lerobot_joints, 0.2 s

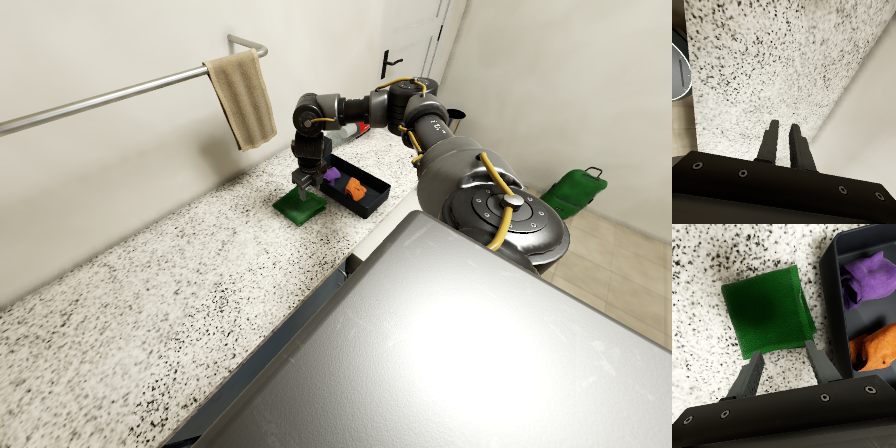R joints 83 53 -92 94 -77 -13 -50, 551 -418 362, 17 -5 -98, 0 -100 5, 58. L joints 123 58 -117 142 -63 -15 84, 457 295 517, 47 -17 -87, 88 11 46, 16. Torso joints 808. Base. Head -48 52. Camera 101 -56 910, 41 -46 -79, -74 -67 0
{"right_j1.pos": 83.4, "right_j2.pos": 53.4, "right_j3.pos": -92.5, "right_j4.pos": 94.2, "right_j5.pos": -76.6, "right_j6.pos": -13.1, "right_j7.pos": -50.5, "right_grip.pos": 52, "left_j1.pos": 122.6, "left_j2.pos": 57.7, "left_j3.pos": -117.4, "left_j4.pos": 141.7, "left_j5.pos": -62.7, "left_j6.pos": -15.3, "left_j7.pos": 84.3, "left_grip.pos": 14, "t1.pos": 807.9, "forward.pos": 0.0, "left.pos": 0.0, "turn_left.pos": 0.0, "pan.pos": -47.9, "tilt.pos": 52.1}

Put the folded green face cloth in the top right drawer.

{"right_j1.pos": 87.3, "right_j2.pos": 45.0, "right_j3.pos": -100.8, "right_j4.pos": 86.1, "right_j5.pos": -74.6, "right_j6.pos": -8.8, "right_j7.pos": -49.2, "right_grip.pos": 53, "left_j1.pos": 122.6, "left_j2.pos": 57.9, "left_j3.pos": -117.4, "left_j4.pos": 141.6, "left_j5.pos": -62.6, "left_j6.pos": -15.2, "left_j7.pos": 84.1, "left_grip.pos": 14, "t1.pos": 807.2, "forward.pos": 0.1, "left.pos": 0.0, "turn_left.pos": 0.0, "pan.pos": -47.7, "tilt.pos": 52.1}
